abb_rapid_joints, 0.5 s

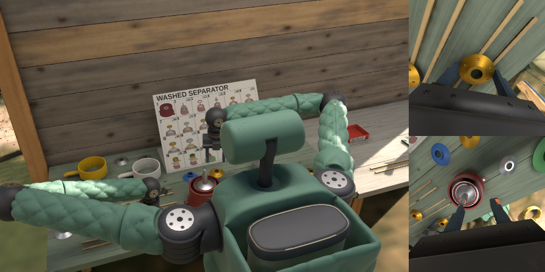R joints 96 38 -92 124 -86 88 -77, 601 -49 222, 1 1 -100, -30 -95 -1, 58. L joints 98 61 -123 136 73 -70 10, 507 263 17, 0 0 -100, -92 -39 0, 76. Torso joints 626. Base. Camera -657 407 1199, 80 -26 -54, -32 -95 -2
T_ROB_R: MoveAbsJ [95.9,38.3,-91.8,124.1,-85.8,88.4,-76.9], vmax, fine, tool0;
T_ROB_R: g_MoveTo 58.1;
T_ROB_L: MoveAbsJ [97.9,61.4,-122.9,136.2,72.5,-69.7,9.7], vmax, fine, tool0;
T_ROB_L: g_MoveTo 76.4;
Set_torso [626.2];
Set_base [0.0,0.0,0.0];

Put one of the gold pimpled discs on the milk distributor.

T_ROB_R: MoveAbsJ [94.6,52.2,-92.9,129.6,-88.0,88.1,-85.2], vmax, fine, tool0;
T_ROB_R: g_MoveTo 96.1;
T_ROB_L: MoveAbsJ [102.2,60.0,-118.5,137.4,80.2,-73.6,15.6], vmax, fine, tool0;
T_ROB_L: g_MoveTo 65.8;
